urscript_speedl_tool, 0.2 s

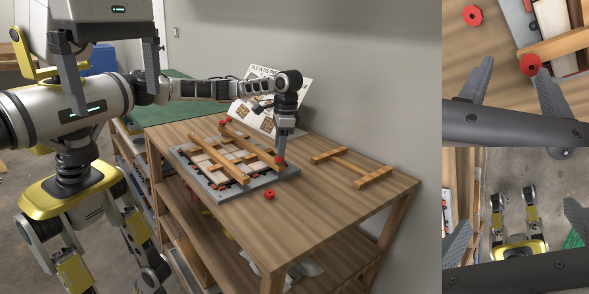R -140 106 358, 0 100 0, -57 0 -82, 110. L 191 378 721, 0 100 0, 6 0 100, 52. Base. Camera 1364, 1 46 89, 100 -2 0

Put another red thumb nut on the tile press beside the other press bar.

speedl(in_tool([0.000, 0.000, 0.000, 0.00, 0.00, 0.00]), a=5) # right
rq_move(0) # right
speedl(in_tool([0.058, -0.144, -0.014, 0.00, -0.01, -1.96]), a=5) # left
rq_move(136) # left
set_base([0.000, 0.000, 0.00])
